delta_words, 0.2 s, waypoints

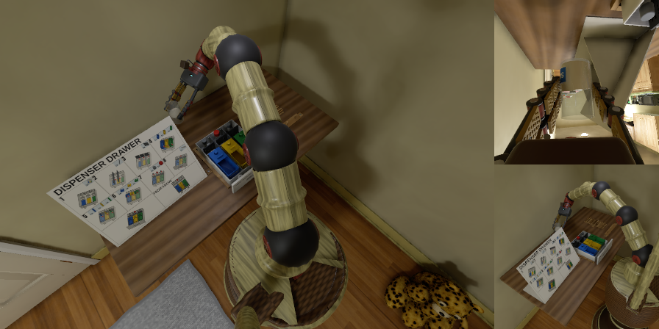R -286 677 621, -53 49 -69, 79 0 -61, 50. Base. Camera 862, 0 88 48, 100 0 0

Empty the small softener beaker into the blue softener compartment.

R right 49 up 15 near 29 ccw 12 close 6 B500500500
